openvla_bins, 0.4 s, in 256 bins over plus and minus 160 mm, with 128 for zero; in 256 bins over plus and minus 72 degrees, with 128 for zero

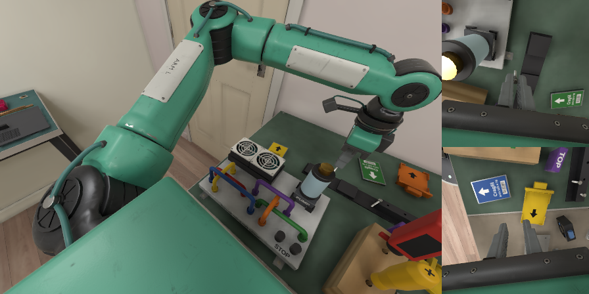R 442 213 199, 0 70 71, 59 -58 57, 24. L 319 39 430, 1 70 72, 67 -54 52, 8. Base. Camera 474, 0 -70 -71

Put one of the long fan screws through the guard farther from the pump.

128 128 128 128 128 128 56 55 102 141 128 128 128 0 128 128 128
